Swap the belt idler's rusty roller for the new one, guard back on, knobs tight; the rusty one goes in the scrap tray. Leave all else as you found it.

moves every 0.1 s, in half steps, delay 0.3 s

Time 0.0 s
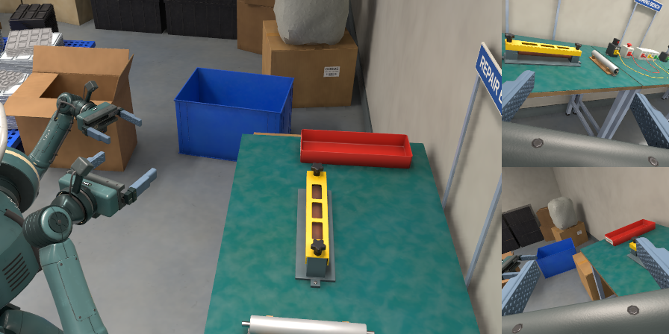C535 R441654464542507590591502458110e440708371 L414701566582507444444495417110e330753565

hold
R500496500 L500496500
R500488500e500488500 L500486500e500488500
R500476500e500474500 L500474500e501474498
R500464500e500462500 L500464500e499462497
R500454500e500454500 L500456500e499456502
R500448500e501448503 L500448500e502452507
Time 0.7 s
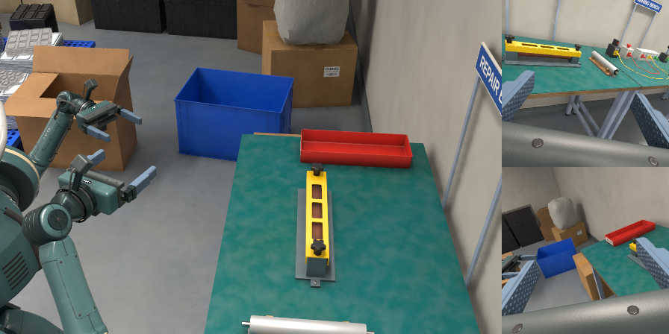C535 R441651464542507590591502458110e440705372 L414698566582507444444495417110e331750566

R500450500e501452503 L500450500e502454505
R500456500e501456503 L500456500e500458500
R500458500e500460500 L500460500e500460500
R500462500e500462500 L500462500e501462498
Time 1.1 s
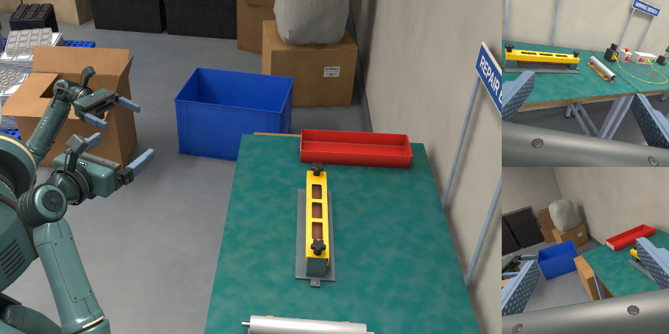C535 R441641464542507590591502458110e440695372 L414687566582507444444495417110e331740566

R500458500e500458500 L500458500e500458500
R500458500e500458500 L500458500e500458500
R500460500e500460500 L500460500e500460500
R500462500e500462500 L500462500e500462500
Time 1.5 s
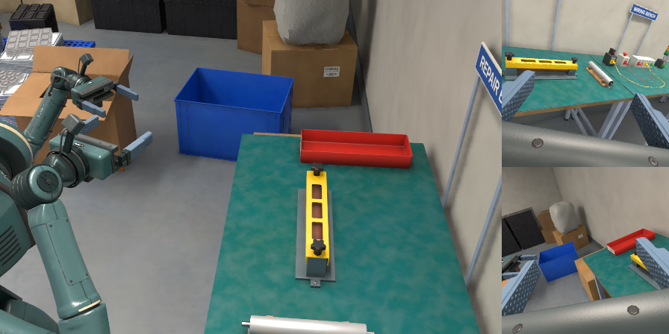C535 R441631464542507590591502458110e440686372 L414678566582507444444495417110e331731566

R500462500e500462500 L500462500e498462499
R500464500e499462497 L500462500e499462497
R500462500e499460497 L500462500e501460498
R500462500e500462500 L500462500e501460498
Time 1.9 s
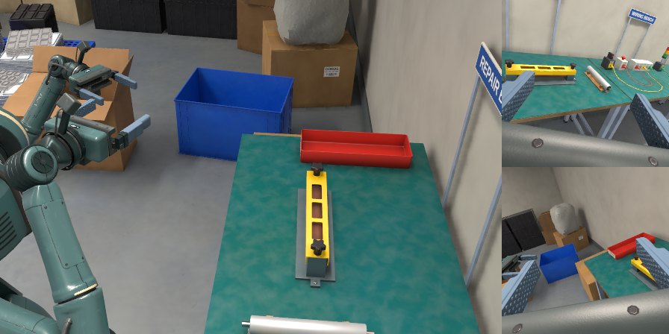C535 R441623464542507590591502458110e440677372 L414669566582507444444495417110e331723567

R500468500e499468497 L500468500e498464495
R500480500e497478497 L500480500e498474493
hold
hold
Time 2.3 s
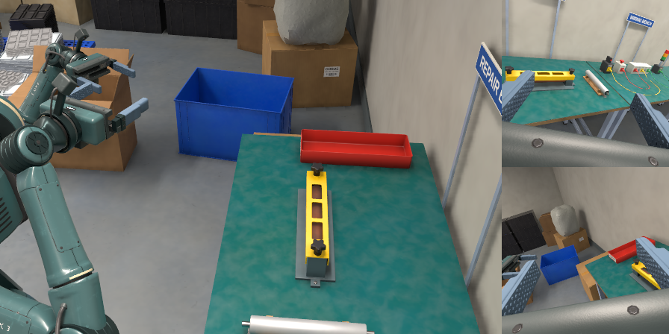C535 R441615465542507590591502458110e440669372 L414661566582507444444495417110e331714566

R500498500
hold
hold
hold
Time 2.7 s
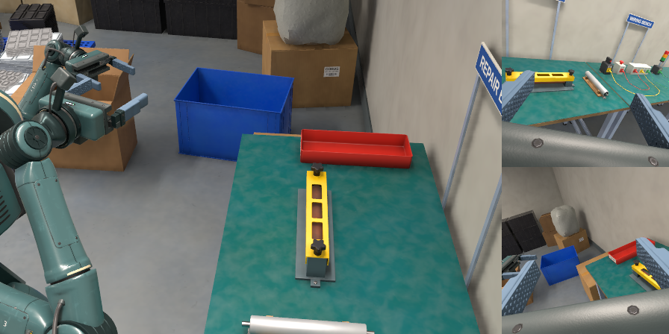C535 R441614464542507590591502458110e440668371 L414661566582507444444495417110e330713565

B502502499
B505506498
B508510496
B512514494
B515517492
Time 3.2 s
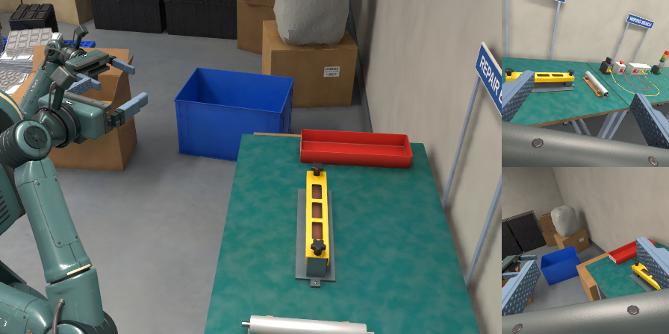C535 R441614465542506590591502458110e440668372 L415660566582507444444495417110e331713566

B518521491
B521524490
B523526489
B525529487
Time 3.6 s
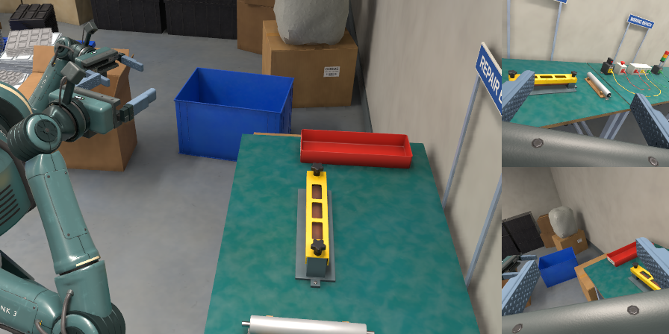C535 R446614470544507590590502456110e443668378 L422660572581507442442495419110e339713575

B527532486
B529534485
B531535485
B532536485
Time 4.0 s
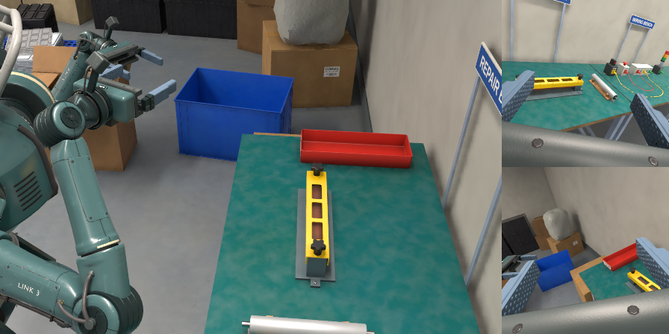C535 R455614480547507588588502453110e449668389 L434660583579507439439495421110e352713589

B533537484
B533538483
B533538483
B532537484
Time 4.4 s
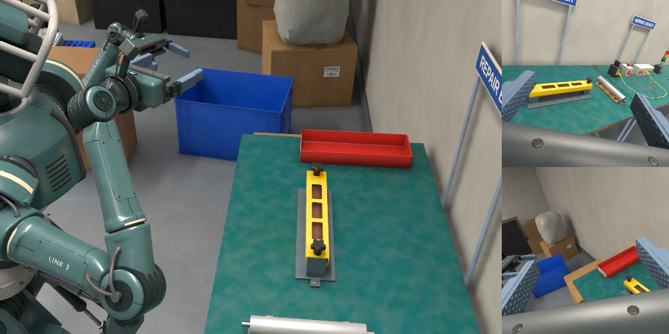C535 R467614492551507586586502449110e457668402 L451660596576507435436495424110e370713606

B532537484
B531536485
B530534486
B529532486
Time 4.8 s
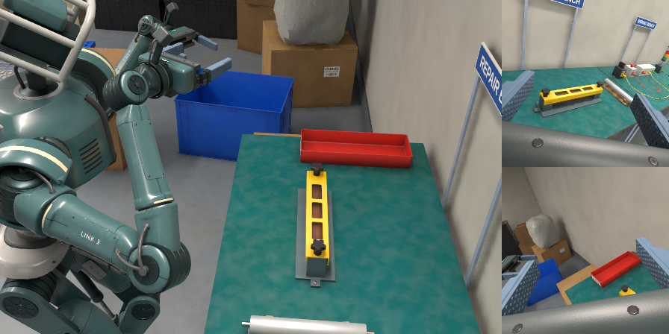C535 R480614505556507583583502444110e466668415 L470660609573507432432495427110e389713624

B526530487
B524528488
B521525489
B519521491
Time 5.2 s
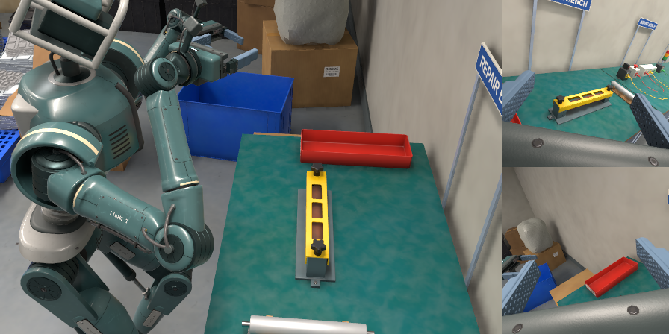C535 R493614515559507580580502441110e475668426 L488660620570507429429495430110e407713638

B516518492
B512515494
B509511495
B506507497
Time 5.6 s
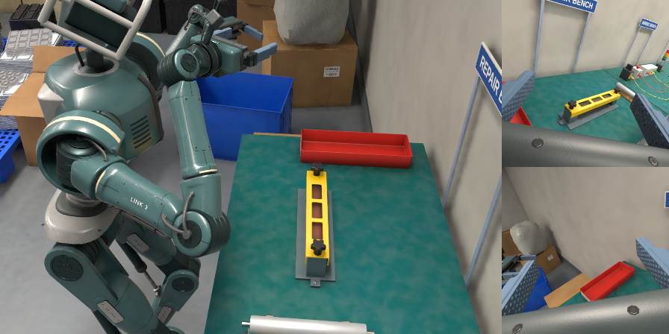C535 R503614523562507579579502438110e481668433 L500661628567507426427495432110e419713647

hold
hold
hold
hold
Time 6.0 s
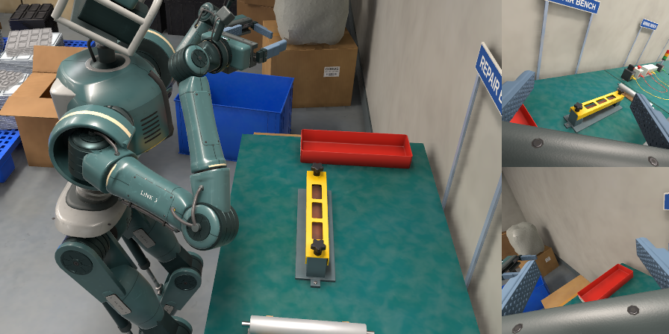C535 R506614525563507578578502437110e483668435 L505660630566507426426495433110e423713650

hold
R510526491495504509460 L515518482508500501460
R519552477490508518460 L531536460516500502460
R527574467485510524460 L545550446521500501460
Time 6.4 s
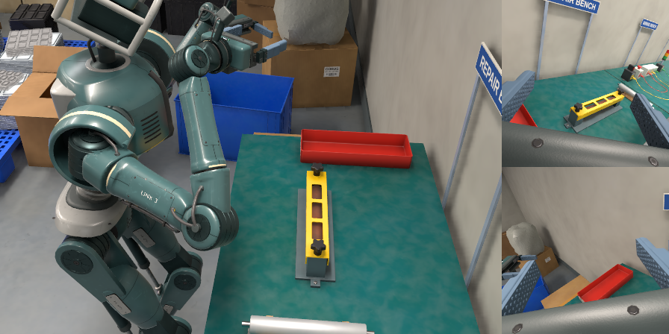C535 R506614525563507578578502437110e483668435 L505660630566507426426495433110e423713650

R528584463484510528462 L552558438525498502464
R529588461482512527500 L554562436527498503500
R529590461481514529500 L553562434527500503500
R531592460481514529500 L552562431531500502500
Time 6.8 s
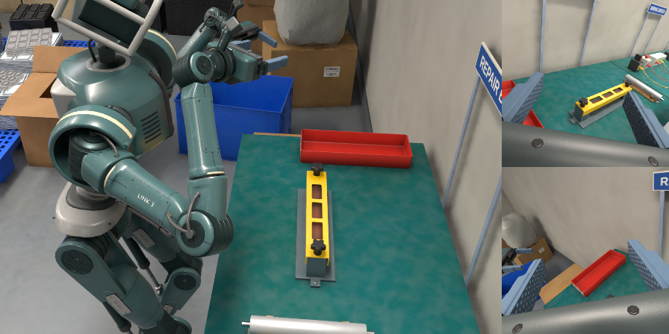C535 R510626520565522573573507432084e478672430 L512669621566517427426503433082e424713650

R531590460481514529500 L550560431533500503500
R529590459481516529500 L546554431535502504500
R527588461482516527500 L540548434534504506500
R527588459480516527500 L533542435534506506500
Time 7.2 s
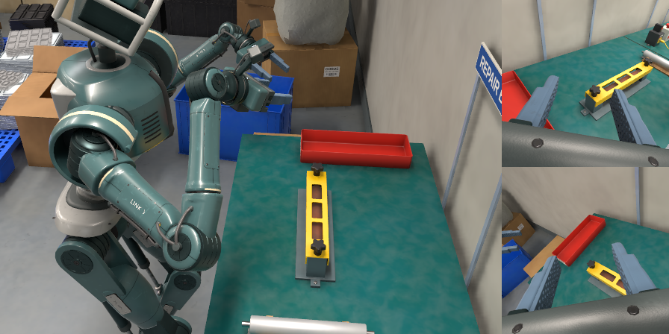C535 R517646512564545562564512424060e473675425 L524682606566533433426516435060e429707655

R525586458481516525500 L528538440534506506500e576446518
R525590458480518527500 L526536445536506506500e583468500
R525592460481518525500 L522534450535506508500e586494478
R523596464481518525500 L518534455533508509500
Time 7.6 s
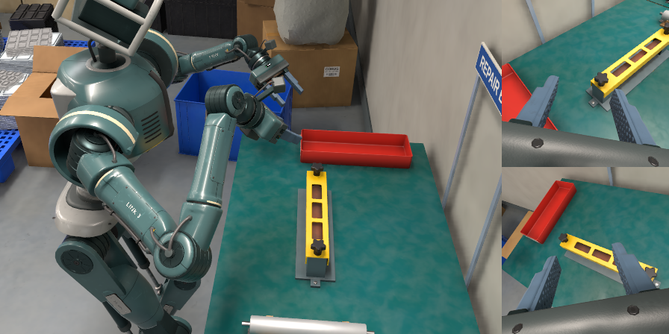C535 R523665503559566546552513415060e470678423 L532693592562552441422529444060e443695661

R522602463481520525500 L515534457533510509500
R518602466481520523500 L514532460533510509500
R515604469480518521500 L513532464533510509500
R514598473481516519500 L509532469532512511500
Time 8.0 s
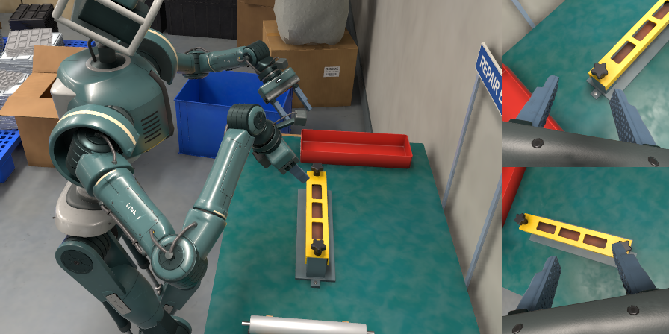C535 R529686494550582528537509408060e469681424 L536701581555569454418537457060e461695654

R511590474483516519500 L506532470532512511500
R509570480486514514500 L508532471532512511500
R505550487490510509500 L507530473530512511500
R502524494 L504526476528512512500
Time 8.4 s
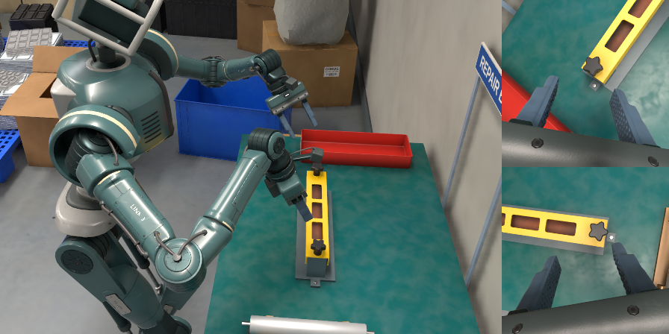C535 R532708488539592509524500403060e470686427 L539708574546583468412539474060e475696644

R501506498 L503524480528512512500
L503520484521508507500
L501514490515506505500
L499506496
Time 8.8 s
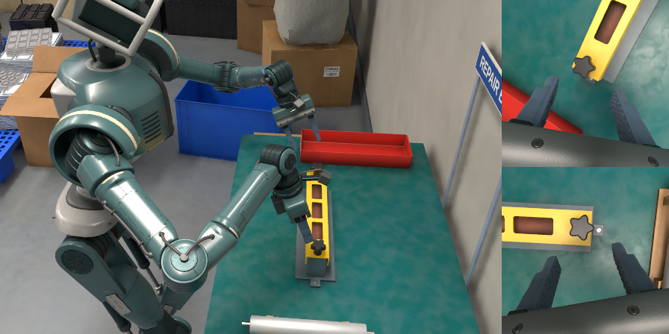C535 R533717485533594502518495402060e470687428 L540714568536592485407535490060e485695634

L501502498
hold
L500500500
L500500500500500500492
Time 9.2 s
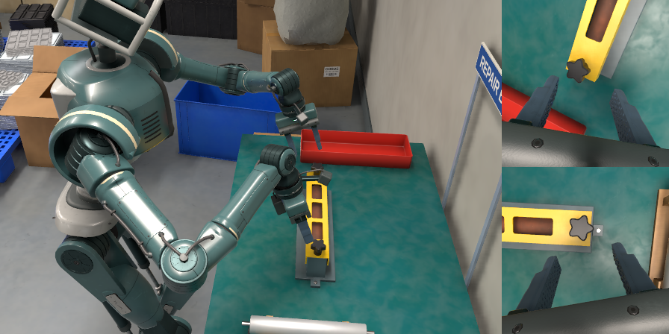C535 R533717485533594502518495402060e470687428 L541717566532594492405532497060e488694630

L504504499502508505500
R502500501499500502492 L511510500506516513500
R508506501501506509500 L515514499507522517500
R514512503500514517500 L516516497509524518500
R520514503501518522500 L518516498510526519500
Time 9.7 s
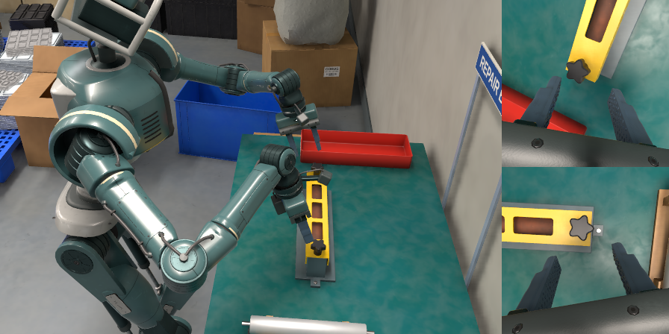C535 R533717485533594502518495402059e470687428 L541717566530595492405530501052e489693629

R524516504501522526500 L518516498510528520500
R524520504503524529500 L517518500508526520500e523474478
R522526504503522527500e533490539 L517522500509524518500e523474476
R518536504501516522500e522488527 L513534500508520513500
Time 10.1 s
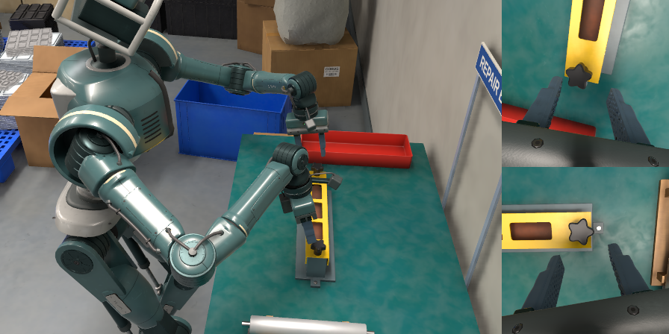C535 R537719486521598500508498400052e477687435 L545721566514599495403515521052e493690624

R512542502501512515500e514498522 L507544498505514510500
R506544500 L504546499
R502542501 L502538501500502500500
R500524500 L500522500
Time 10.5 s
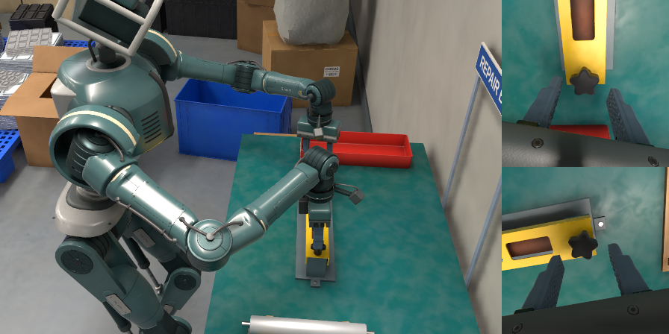C535 R541726487502600499494500400052e482686442 L548727566501600499407501538052e497687619

R500508500500502500500 L500508500500500500500
hold
R500500500500500500460 L500500500500500500460
R500500500500500500460 L500498500500500500460
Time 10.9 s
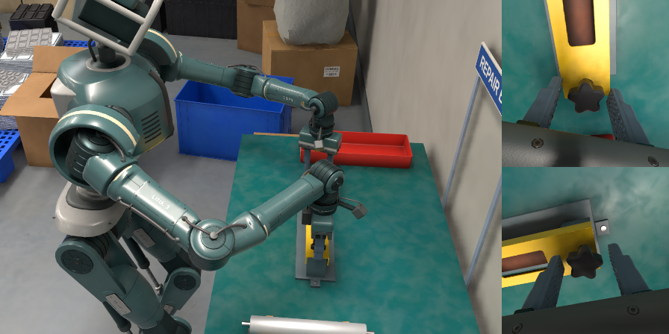C535 R542733487500600500492500400052e482688443 L549734566500600500408500540052e496689618

R500500500500500500460 L500498500500500500460
R500500500500500500460 L500500500500500500460
R500498500500500500465 L500500500500500500466
hold
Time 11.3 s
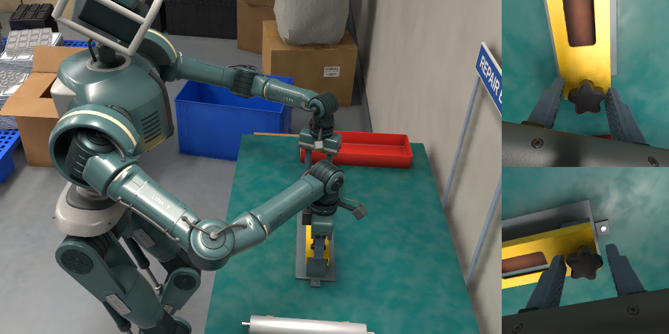C535 R542733487500600500491500400037e482688443 L549734566500600500408500540038e496689618

hold
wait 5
R500496500500454500500 L500500500500456500500
R500496500502410501500 L500500500500412500500
R500496500502394501500 L500500500500394500500
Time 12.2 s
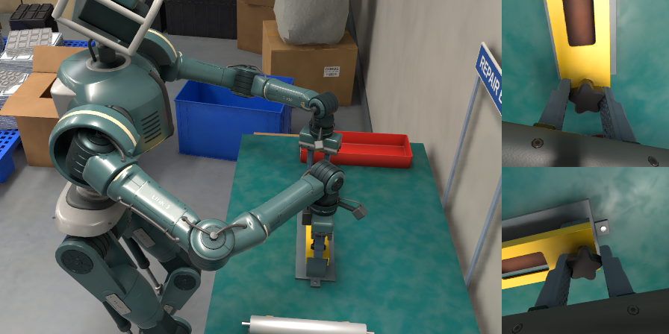C535 R542733486500600500491500400034e482688443 L548734566500600500408500540033e496689618

R499496502502394501500 L499500502500394500500e495522490
R499496502502394501500 L499500502500394500500
R499496502502392501500 L499500502500394500500
R499496502501392503500 L499500502500394500500e498502499
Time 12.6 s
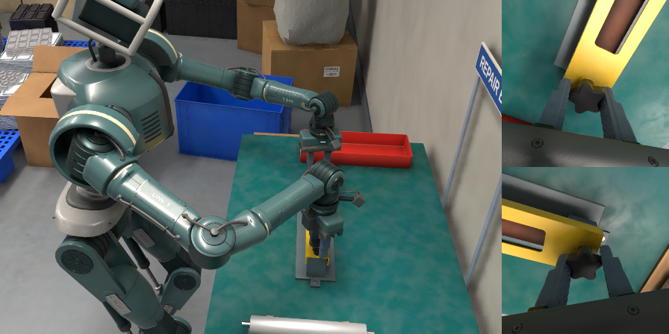C535 R542733487500600499559499420034e482685441 L549734566500600500405500469033e495692617

R499496502501394503500 L500500500500394500500
R499496502501392503500 L500500500500394500500e501494503
R499496502501392503500 L498500499500394500500
R497496501501394504500 L498500499500394500500e501496503
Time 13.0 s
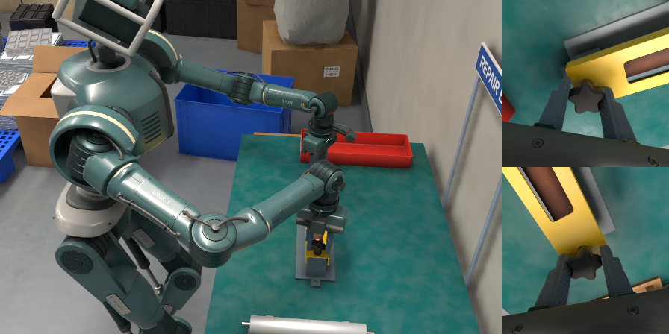C535 R542733487501600499599499487034e483682440 L548733566500600500456500410033e494694616

R497496501499394504500 L498500499500394500500
R497496501499392502500 L498500499500394500500e500500500
R497496501499392502500 L498500499500394500500e502498501
R498496499499392502500 L498500499500392500500
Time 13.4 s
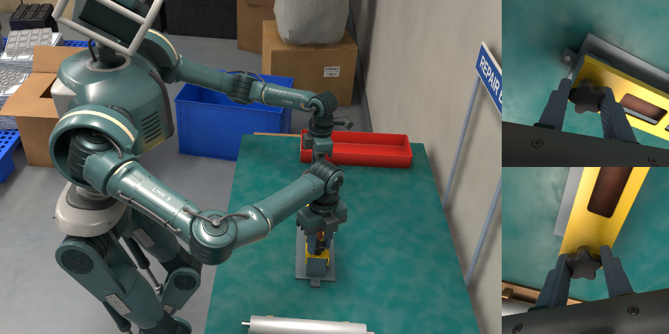C535 R542733487501600500578499563034e483679440 L548733566500600500533500406033e494694616

R498496499499394502500 L498500499500394500500e500500500
R498496499499392502500 L498500499500394500500
R498496499500398500500 L498500499500394500500
R498496499500438500500 L501500498500394500500
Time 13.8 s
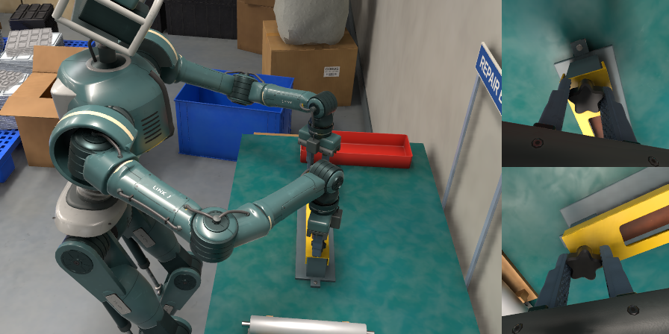C535 R542733487500600500509500600034e483677439 L548733566500600500591500457033e494694616

R500496500500478500500 L501500498500400500500
L500500500500436500500
hold
hold
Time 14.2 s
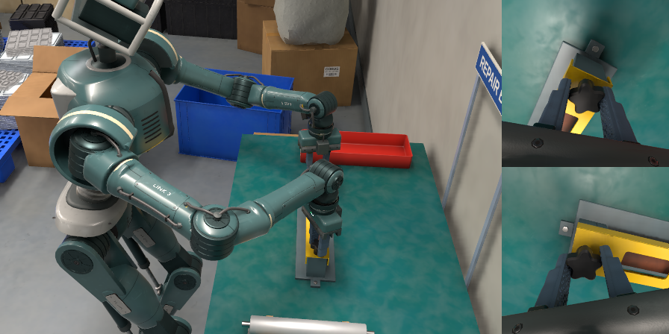C535 R542733487500600500462500592034e484676439 L548733566500600500594500533033e493697614

hold
R500496500500500500517 L500500500500500500517
hold
hold
R498502499
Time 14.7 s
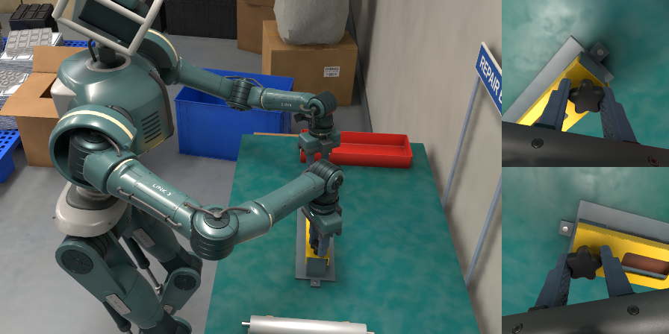C535 R542733487500600500462500592034e484676439 L548733566500600500591500542033e493698614

hold
hold
R500500500500524500500 L500500500500524500500
R500500500500566500500 L500500500500566500500
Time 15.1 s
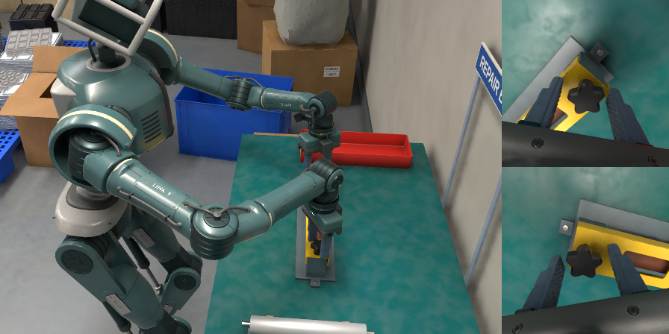C535 R542732487500600500462500592051e484676439 L548733566500600500591500542050e493697614

R500500500500596500500 L500500500500596500500
R500500500500606500500 L500500500500606500500
R500502500498608499500 L500500500500608500500
R500502500498608499500e499514504 L502498501500608500500
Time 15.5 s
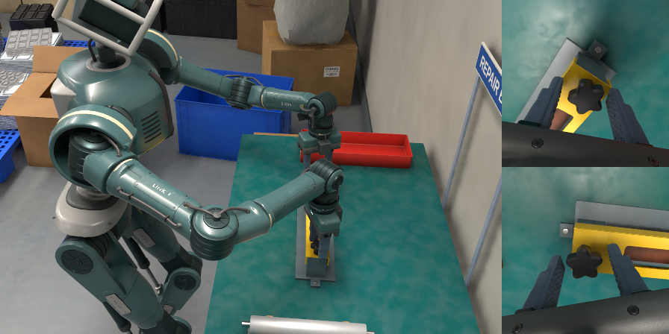C535 R542732487500600500493500600051e484677439 L548734566500600500599500511050e494695615

R500500500500608500500 L501498503500606500500
R501500498500608500500 L500500500500608500500
R501500498498606499500 L500500500500606500500
R500500500498606499500 L502500501500606500500
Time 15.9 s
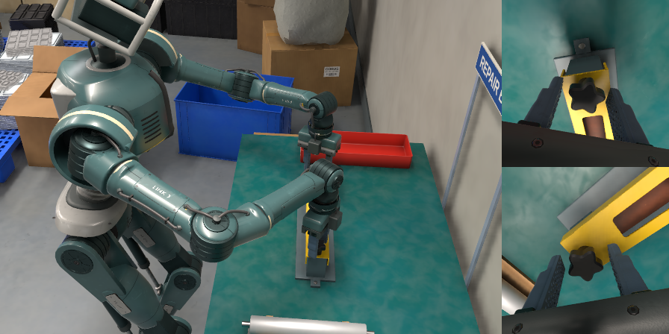C535 R542732487500600500568500574051e483679440 L548733566500600500577500436050e495691618

R500500500500608500500 L502500501500608500500
R500500500500608500500 L500500500500606500500
R500500500498610499500 L500500500500608500500
R500502500498608499500e496518505 L500498500500608500500
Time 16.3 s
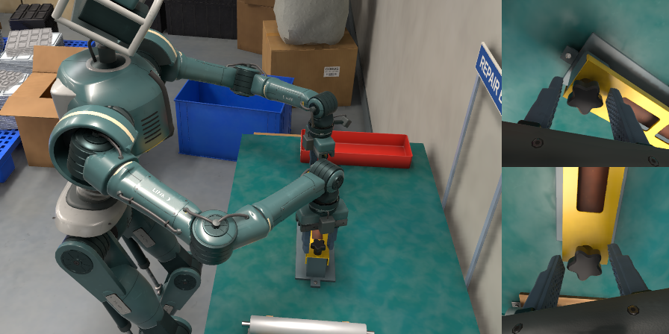C535 R542732487500600500600500503051e483681440 L548734566500600500507500400050e496687620

R500500500499608497500 L500500500500608500500
R500500500500608500500 L500500500500608500500
R500500500500608500500 L502498501500608500500
R500500500498606499500 L502500501500608500500
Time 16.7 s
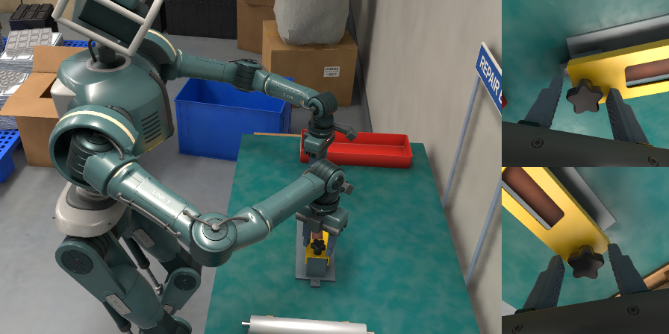C535 R542732487500600500571500429051e482684441 L548733566500600500433500426050e497684621

R501500498498608499500 L500500500500608500500e502496501
R501500498498608499500 L500500500500606500500
R498502499498608499500 L500500500500606500500
R500502500500606500500 L500500500500606500500
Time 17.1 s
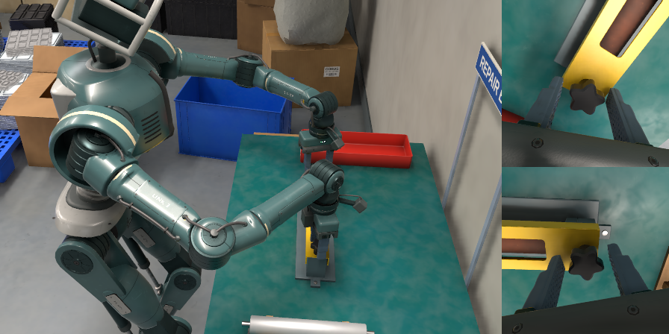C535 R542732487500600500498500400051e482687442 L548733566500600500400500497050e498681621

R500500500500608500500e496520511 L500500500500608500500
R500500500498606499500 L502500501500606500500
R500500500498606499500 L502500501500608500500
R500500500498608499500e499504502 L500500500500608500500
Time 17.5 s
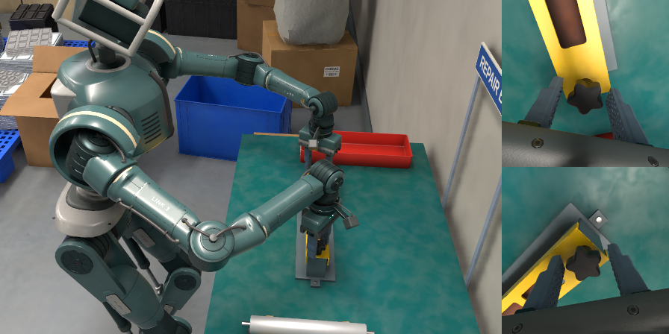C535 R542732487500600500426500433051e481691444 L548733566500600500429501570050e498679622

R500500500498608499500 L500500500502608501500
R501500498500606500500 L500500500502606501500
R500502500500584500500 L500500500500584500500
R500502500500542500500 L500498500500542500500
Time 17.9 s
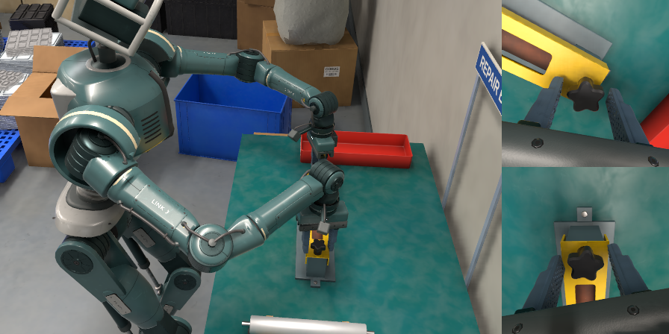C535 R542733487500600499400500506051e481693445 L548734566500600499501501600050e499677622

hold
hold
R500500500500500500460 L500502500500498500460
R500498500500500500460 L500500500500500500460
